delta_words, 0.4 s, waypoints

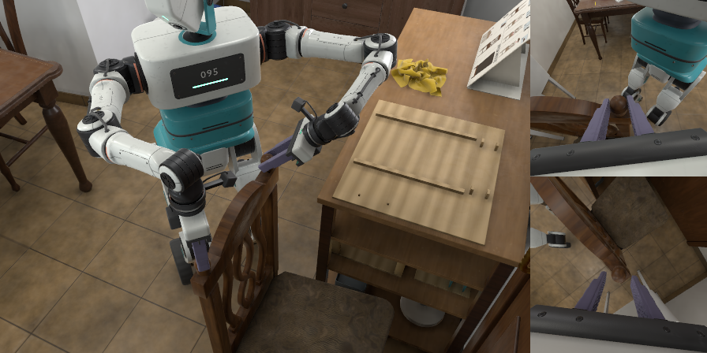R -164 851 577, 0 100 0, 32 0 -95, 52. L -20 883 888, -67 71 20, 29 0 96, 36. Base. Camera 1880, -2 73 69, 100 3 0

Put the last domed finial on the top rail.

R right 0 L down 5 near 1 tipaway 0 close 36 B500500500
